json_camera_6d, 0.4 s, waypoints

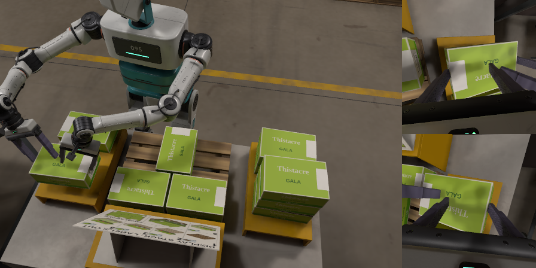R -629 90 1253, 32 75 58, -93 15 33, 102. L -489 115 1240, -38 53 76, -92 -27 -27, 101. Base. Camera 2068, 1 -57 -82
{"right": {"position": [-0.629, 0.090, 1.253], "rotation": [-0.158, 0.643, -0.750, -0.933, 0.151, 0.326], "gripper": 0.102}, "left": {"position": [-0.489, 0.115, 1.240], "rotation": [-0.066, 0.801, -0.595, -0.923, -0.275, -0.268], "gripper": 0.101}, "base": [0.000, 0.000, 0.000]}

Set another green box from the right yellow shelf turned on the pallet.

{"right": {"position": [-0.606, 0.055, 1.227], "rotation": [0.106, 0.647, -0.755, -0.891, 0.399, 0.217], "gripper": 0.098}, "left": {"position": [-0.494, 0.047, 1.234], "rotation": [0.201, 0.793, -0.576, -0.883, -0.108, -0.457], "gripper": 0.098}, "base": [0.000, 0.000, 0.000]}
